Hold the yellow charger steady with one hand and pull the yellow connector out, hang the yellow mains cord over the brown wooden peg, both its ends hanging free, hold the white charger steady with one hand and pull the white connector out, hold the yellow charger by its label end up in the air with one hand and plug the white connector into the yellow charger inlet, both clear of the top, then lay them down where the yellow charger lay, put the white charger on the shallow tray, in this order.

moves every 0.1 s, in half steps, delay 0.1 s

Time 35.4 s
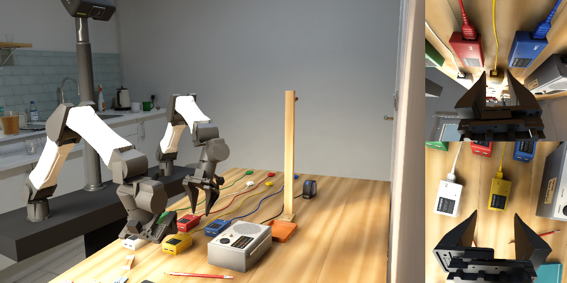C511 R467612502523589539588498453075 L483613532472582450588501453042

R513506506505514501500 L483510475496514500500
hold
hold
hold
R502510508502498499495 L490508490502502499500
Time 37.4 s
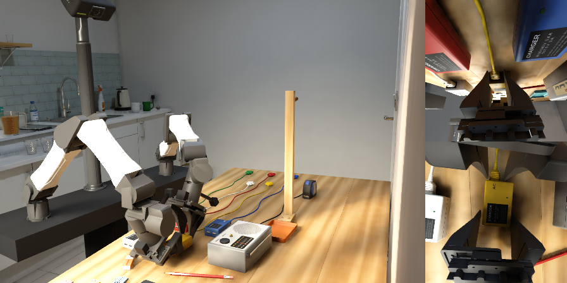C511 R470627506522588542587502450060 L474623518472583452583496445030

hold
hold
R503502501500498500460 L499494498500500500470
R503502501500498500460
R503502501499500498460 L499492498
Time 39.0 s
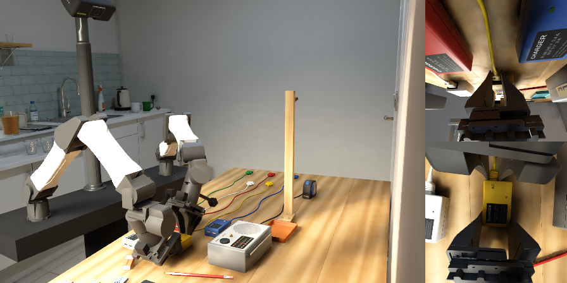C511 R469627506521588542587503450050 L475624520472584453584497445019

R368670442468504565500 L573562679575464494500
R363672434465504567500 L583564704582458490500
R362672432 L587566706586474492500
L587566704586492497500
L587566706588476493500
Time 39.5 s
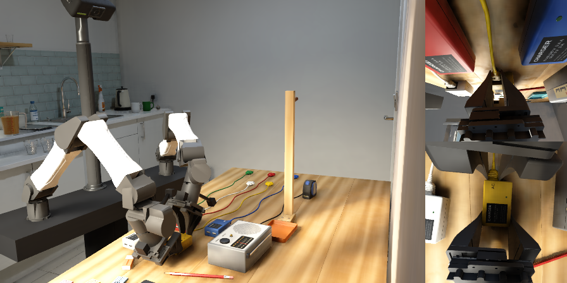C511 R469628506521589542587503450050 L476625521471584454583499445019

L582564711587456487500
R360672426462504566500 L585564712589466490500
L590566712591486494500
L588566713592474491500
L581566712590454485500
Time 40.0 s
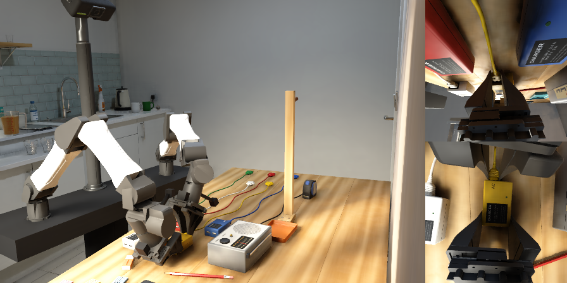C511 R469628506522588542586503450050 L477625522470584456583500444019

L584564710590466488500
L585564703588488493500
L571558679578488495500
L547552646563476494500
R361672430 L522546598544478493500
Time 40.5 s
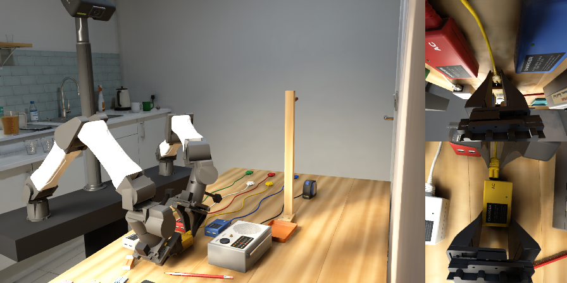C511 R469628505522588542586503449050 L482625531473590465586506449019

hold
hold
hold
R391636452467498556500 L500536548522498499500
R418602462474498543500 L499526535518498499500
R438574469480498533500 L498518524513498499500
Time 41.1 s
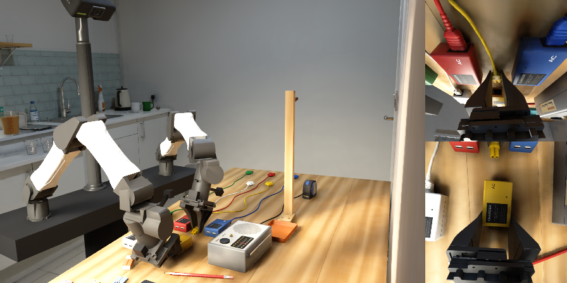C511 R469627505523588542586503449050 L483625533477591467588506453019

R458546476485500522500 L502510515509498499500
R479520484491500512500 L503502501502498499500
R496498493498500504514 L504496491497498499513
R499494494498500501500 L503498494
R499496491 L501500495
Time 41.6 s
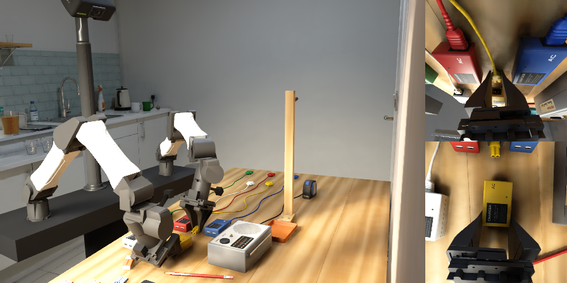C511 R469626505523587544586503449064 L483624532477591465589505454032

hold
R498496492 L500502500
R500480493 L497488502
R499460491 L498470504
R484434493496502500500 L504438507
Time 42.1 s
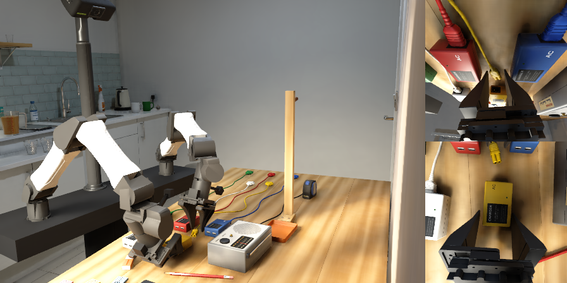C511 R469625505523587544586503449064 L483623532477591466589505454032

R463420503497504502504 L508410509499502498500
R430438515496504500500 L524412530
R401472529496504500506 L544434556495504499500
R383500542499506503500 L556464581494504497500
R389510548499506503500 L559486591492504498497
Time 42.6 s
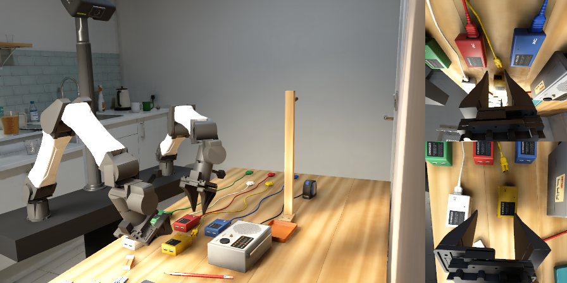C511 R456613508524588541584502446073 L488609540477591466588505453032

R414510538 L559500595492506498500
R439504526497502499500 L559506595495506499500
R466500513 L560510600495506499500
L562508603495506499500
L562502603492506498500
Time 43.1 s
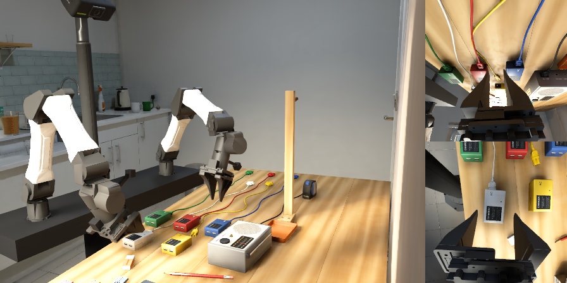C511 R440614515525588540583502444073 L503610563477590463586501449029

L558498601492506498497
L553500596
L548500588495504499500
L538502566495504499500
L528504544
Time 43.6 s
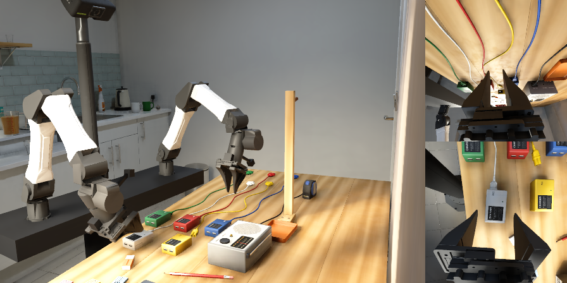C511 R440614516525588540583502444073 L517610586477589460584497446026

L516502523
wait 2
L497500502
L498500501
L508508493498504501500
L522520485498508501500
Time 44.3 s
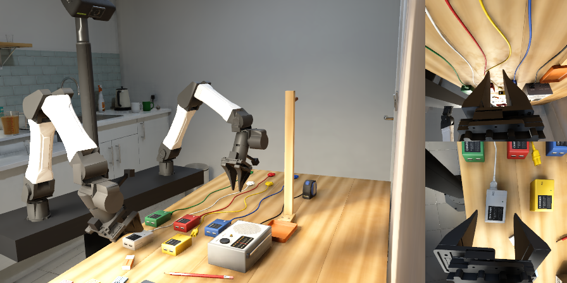C511 R440614516525588540583502444073 L520611590477588459584496445026

L536538479498510501500
L543550478501512502500
L536552482501510502500
L523548487498506501500
L507542496
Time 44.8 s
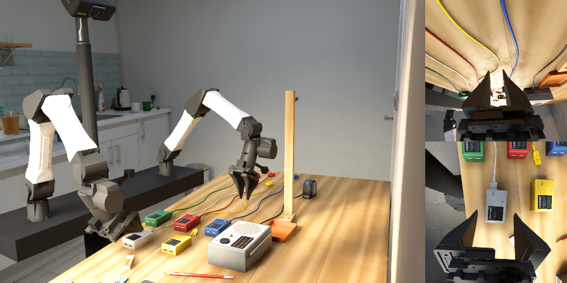C511 R440614516525588540583502444073 L528622585474588461579496439026

L498536501501500502500
L496526505
hold
hold
L497508502501500502474
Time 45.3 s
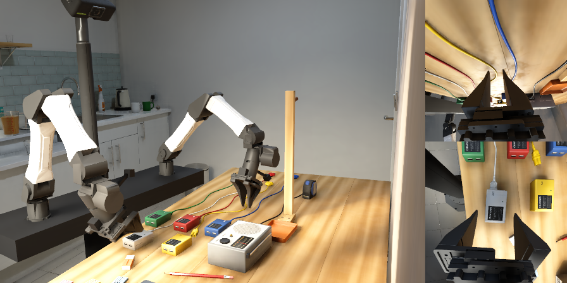C511 R440614516525588540583502444073 L528625585474588460579496439026

hold
L499510505
hold
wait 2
L499488503
L501466502500496500500
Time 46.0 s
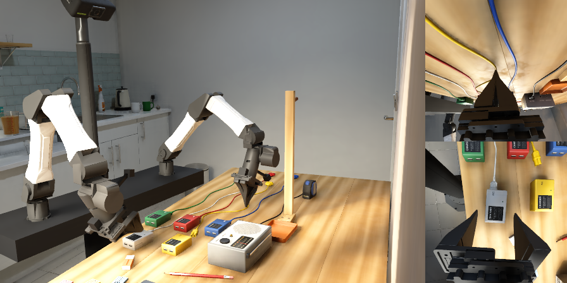C511 R440614516525588540583502444073 L528625585474588460579496439000

L501456502497494499500
L501452502495490499500
L505444497489488497500
L509436495486484496500
L509428495485480495500
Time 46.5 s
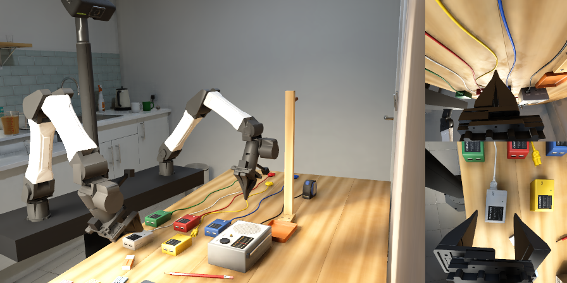C511 R440614516525588540583502444073 L529614585478586454584493446000

L506422499484476496500
L503420501482474497500
L504418502480470498500
L505420501477468497500
L505420501476466495500
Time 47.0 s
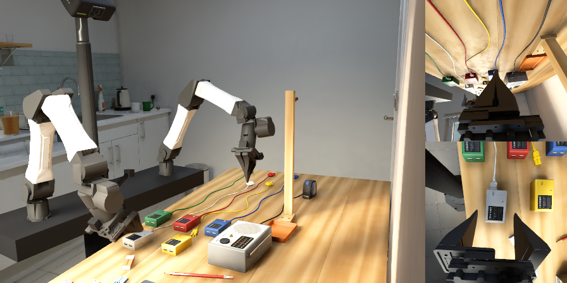C511 R440614516525588540583502444073 L530598585490580441592485464000

L508422502475464493500
L509424504476464495500
L509422504476464495500
L508422502476464495500
L508422502475464493500
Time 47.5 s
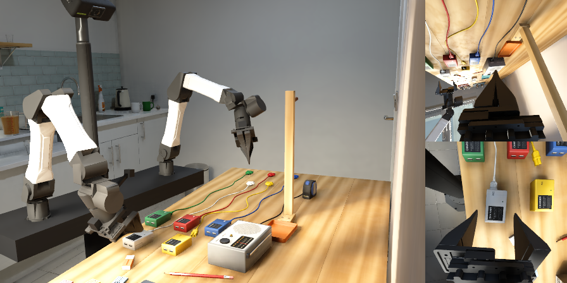C511 R440614516525588540583502444073 L532578585515566426597476499000

L510424506475464493500
L512424509475464496500
L513424511475464496500
L509422508475466493500
L512420514475464493500
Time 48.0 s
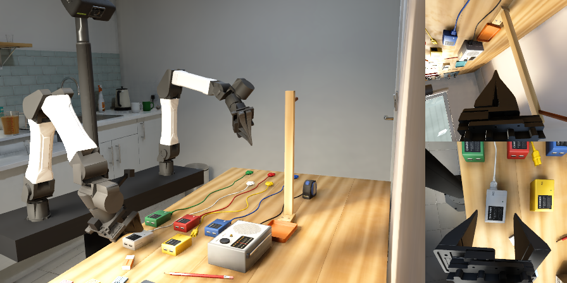C511 R440614516525588540583502444073 L534560586539549422592475531000

L518414515475464493500
L522410515474464494500
L527408519475464493500
L531406521475464493500
L536412526475466493500
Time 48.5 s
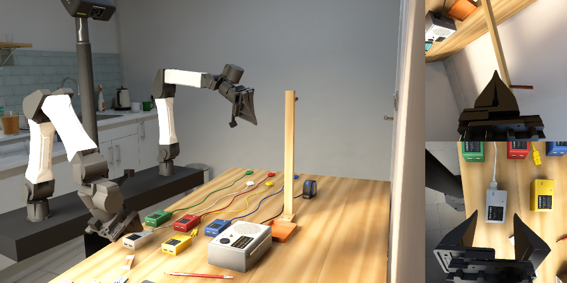C511 R440614516525588540583502444073 L540543591562535429579480559000

L542418529475466493500
L546426531478468494500
L548428528479470496500
L554436517482474497500
L557446511485476497500
